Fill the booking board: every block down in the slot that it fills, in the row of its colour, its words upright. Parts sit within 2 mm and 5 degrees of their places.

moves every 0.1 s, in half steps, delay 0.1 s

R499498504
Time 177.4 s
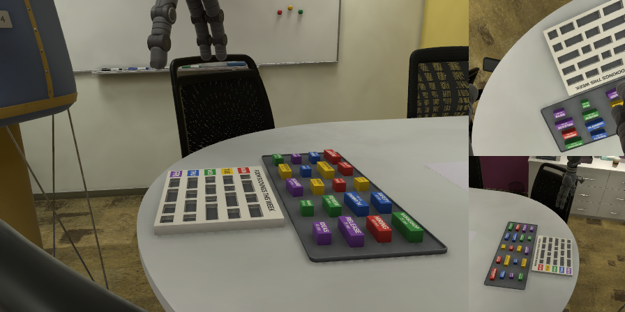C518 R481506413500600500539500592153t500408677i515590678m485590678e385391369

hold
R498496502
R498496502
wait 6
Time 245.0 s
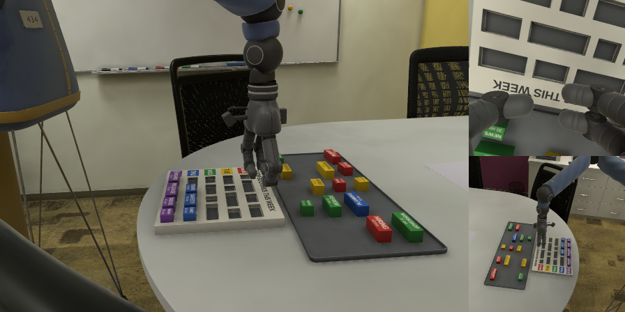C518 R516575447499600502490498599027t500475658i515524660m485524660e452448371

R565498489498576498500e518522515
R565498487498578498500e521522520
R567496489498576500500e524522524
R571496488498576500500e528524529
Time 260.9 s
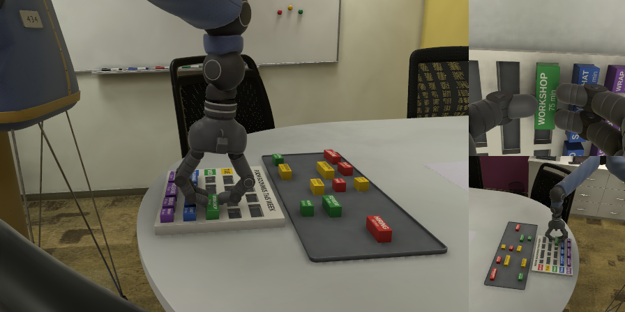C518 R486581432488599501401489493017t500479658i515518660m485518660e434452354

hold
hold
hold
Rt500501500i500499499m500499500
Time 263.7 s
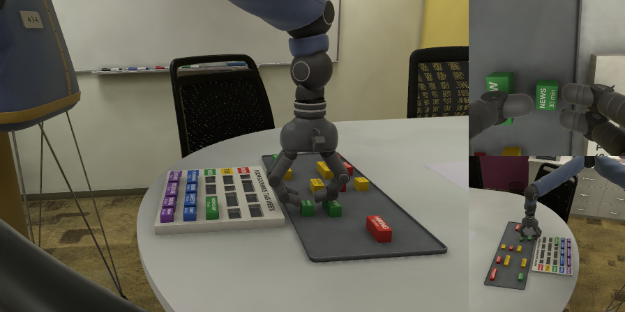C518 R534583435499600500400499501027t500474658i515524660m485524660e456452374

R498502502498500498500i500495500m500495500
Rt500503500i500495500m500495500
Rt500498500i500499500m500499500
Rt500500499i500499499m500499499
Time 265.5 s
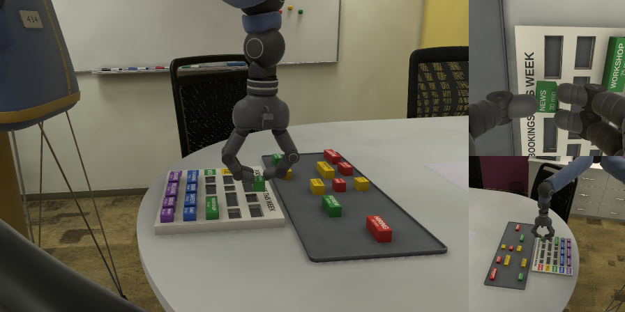C518 R504572443494600504400494497017t500479658i515518660m485519660e444448363

R398500527505496509500e474508475
R409502525505496509500
R436508520
R463512512
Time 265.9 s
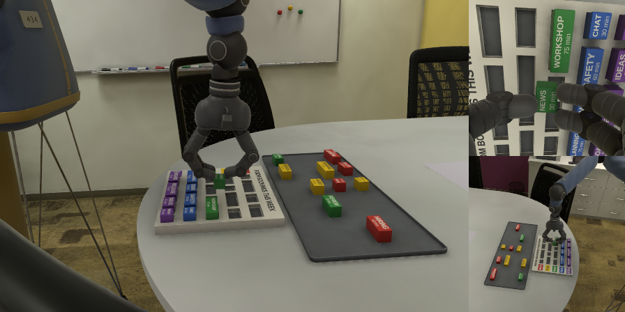C518 R486573447489599507401490494017t500479658i515518660m485519660e439449359

R485508506
R493502503502500502500
hold
hold
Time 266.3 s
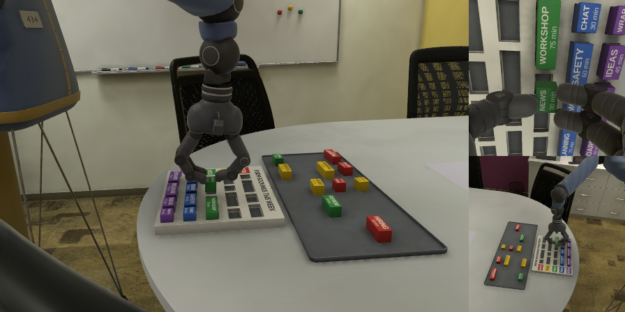C518 R484574448488599508401488494017t500479658i515518660m485519660e439450358

R500508502499498504500
R502518502499498508500
R501520504
R502514502
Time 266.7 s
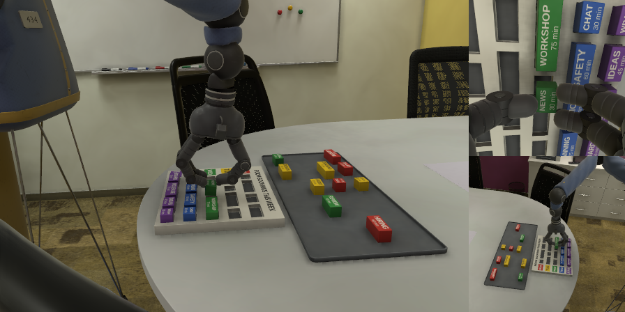C518 R485578448484598507401485493017t500479658i515518660m485518660e442452360

R498508502
R498504502
R500502500
R502502500498500500500
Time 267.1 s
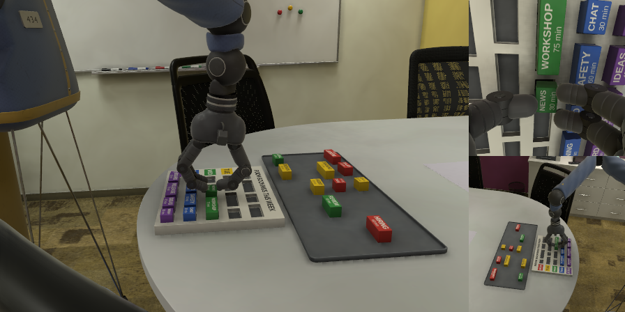C518 R485579448484598507401485493017t500479658i515518660m485519660e442453360

R498504502495500495500
R495504505492498488500
R493504505490498484500
R493504505490500484500
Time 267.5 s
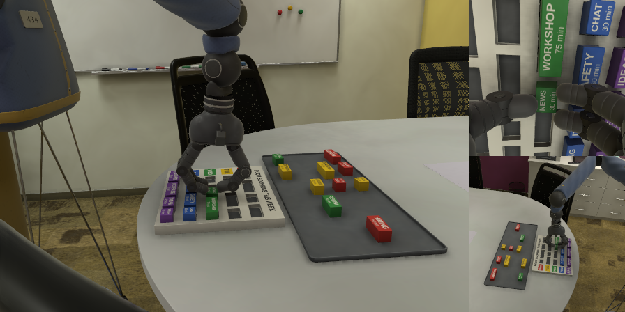C518 R485581448489599503401489492017t500479658i515518660m485519660e443453361

R495502505493500491500
R497498504
Ri500497499m500497499
hold
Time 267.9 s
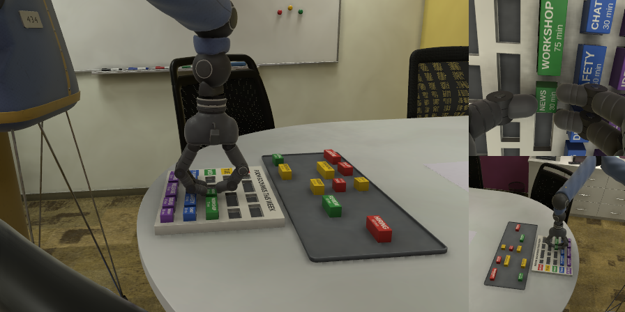C518 R484581448495600499400495493017t500479658i515518660m485518660e444453362

Rt500502499i500498499m500498499
R498498502t500501500i500499500m500499500
Rt500499500i500501500m500501500
Rt500498500i500503500m500503500
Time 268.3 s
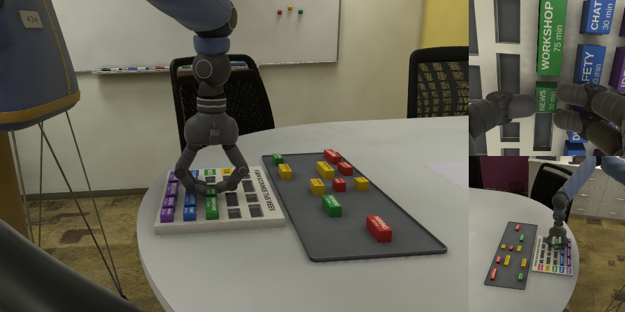C518 R484581448495600499400495493017t500479658i515518660m485518660e444453362

hold
R500486502e498490500
R504474501t500497500i500504500m500504500
R529468497498500498500
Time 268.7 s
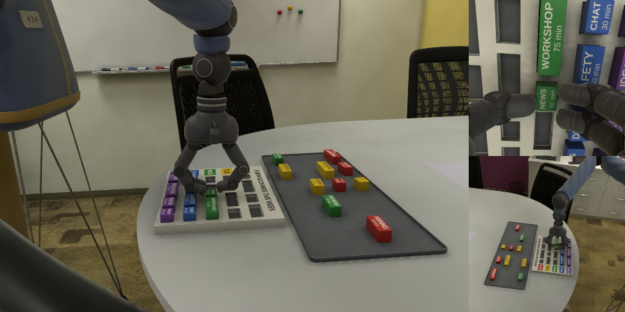C518 R485580448495600499400495493022t500477658i515521660m485521660e444452362

R559470490
R586480486500502498500
R598492484e521496520
R602498483500502498500e528496527
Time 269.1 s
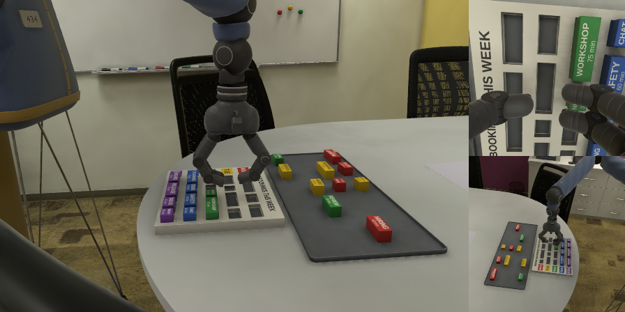C518 R501576445496600500400495494027t500475658i515524660m485524660e447449365

R602496483499500496500e528500527
R602496485499500494500e530506529
R602498483e531506532
R600498482501502496500e532502536
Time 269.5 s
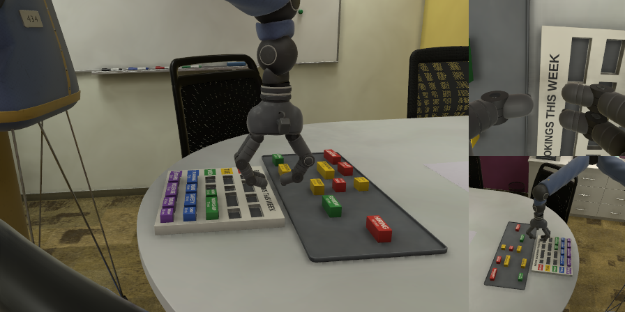C518 R523576441497600500400497494027t500475658i515524660m485524660e453449372

R600498482
R594498485499502496500
R581502487499500496500
R554508491
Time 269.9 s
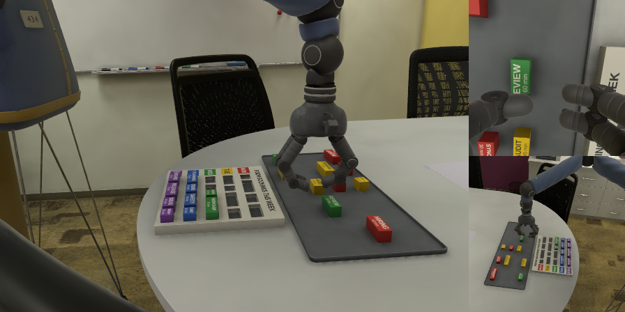C518 R541576437498600500400498495027t500475658i515524660m485524660e459449379

R529514497499500496500
R508510499
hold
hold
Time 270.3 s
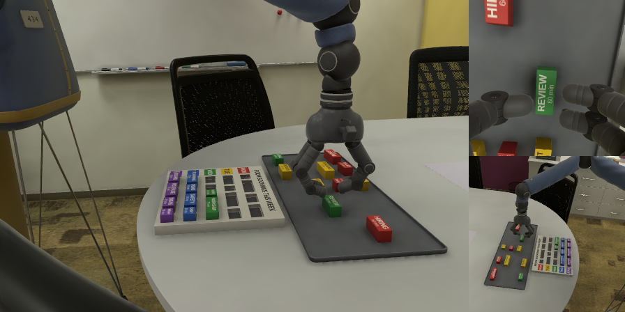C518 R547579436500600500400500495027t500475658i515524660m485524660e462451382

hold
R500508502
R500518502
R499522504
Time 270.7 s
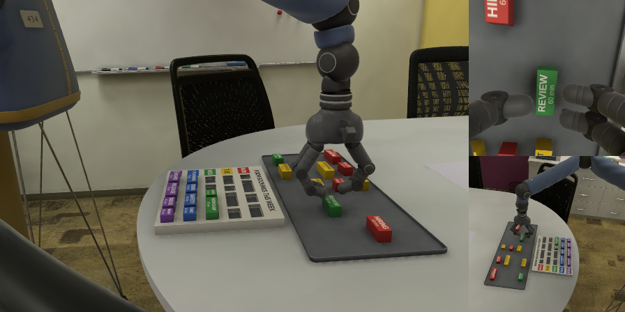C518 R547580436500600500400500495027t500475658i515524660m485524660e462452382

R497516504t500506500i500496500m500496500
R497510504t500507500i500495500m500495500
R498504502i500495500m500495500
Ri500495500m500495500
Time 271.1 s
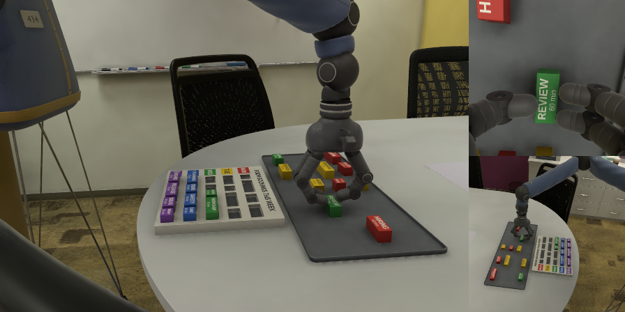C518 R547584437500600500400500495018t500480659i515520660m485520660e463454383

Rt500498500i500499500m500499500
Rt500500499i500498499m500498499
Rt500501498
Rt500503499i500497499m500497499
R498498502
R498496502
R498484502
